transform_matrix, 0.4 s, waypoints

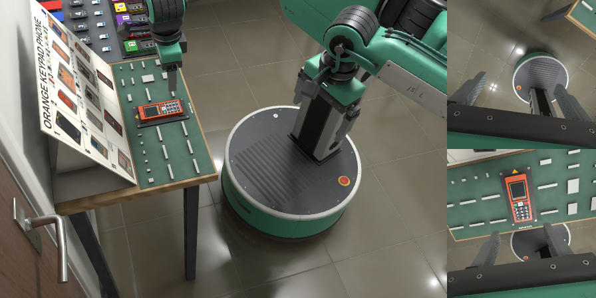R 528 -94 141, -1 0 -100, -35 -94 1, 70. L 398 269 252, 0 0 -100, 0 -100 0, 110. Base. Camera 928 568 893, -40 -43 -81, -79 61 7
right matrix: 0.938 -0.347 -0.014 0.528 -0.347 -0.938 -0.005 -0.094 -0.011 0.009 -1.000 0.141; gripper: 0.070
left matrix: 1.000 0.000 -0.002 0.398 0.000 -1.000 -0.001 0.269 -0.002 0.001 -1.000 0.252; gripper: 0.110
base: 0.000 0.000 0.000

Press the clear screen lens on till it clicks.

done
